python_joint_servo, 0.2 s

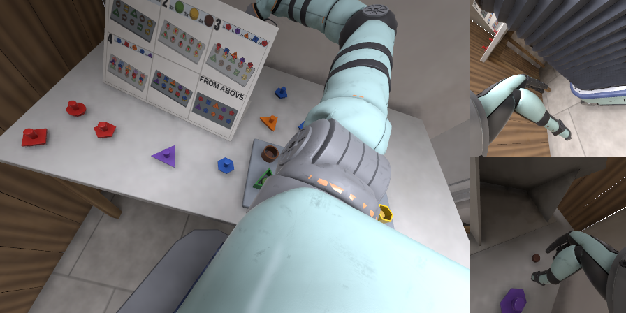R joints 25 100 -30 66 -55 66 94, 475 -606 842, -1 0 -100, 86 51 -1, 30, tips 13 10 104, 13 69 105, 6 36 62. L joints -59 39 5 122 102 -42 -85, 68 330 606, 0 0 -100, -62 79 0, 81, tips 13 10 103, 18 -89 104, 3 -90 105. Torso joints 145. Base. Head -55 52. Camera 163 -62 1237, 14 -50 -85, -79 -57 21
right.servo_j([0.431, 1.742, -0.522, 1.149, -0.966, 1.159, 1.639])
right.gripper.move(0.030)
right.move_thumb(0.013, 0.010, 0.104)
right.move_index(0.013, 0.069, 0.105)
right.move_middle(0.006, 0.036, 0.062)
left.servo_j([-1.027, 0.676, 0.086, 2.137, 1.788, -0.727, -1.476])
left.gripper.move(0.081)
left.move_thumb(0.013, 0.010, 0.103)
left.move_index(0.018, -0.089, 0.104)
left.move_middle(0.003, -0.090, 0.105)
torso.move(0.145)
base.move(0.000, 0.000, 0.000)
head.move(-0.958, 0.908)

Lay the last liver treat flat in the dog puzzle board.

right.servo_j([0.587, 1.623, -0.571, 1.090, -1.129, 1.182, 1.682])
right.gripper.move(0.031)
right.move_middle(0.005, 0.037, 0.062)
left.servo_j([-1.028, 0.675, 0.086, 2.137, 1.790, -0.727, -1.479])
